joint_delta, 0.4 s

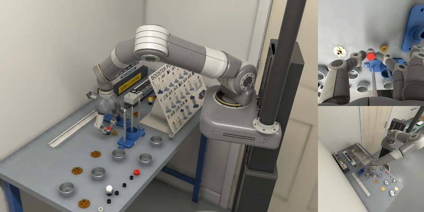R joints -41 61 -54 109 50 57 47, 566 -21 928, -1 -4 -100, -36 -93 4, 22, tips 0 -24 175, 30 108 170, 0 21 177, -30 109 169. Torso joints 893. Base. Camera 139 1292 1903, 13 -84 -53, -98 -19 6

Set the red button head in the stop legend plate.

R602497456465451562521486t500510497i500495502m500486495r500490506 B500500500
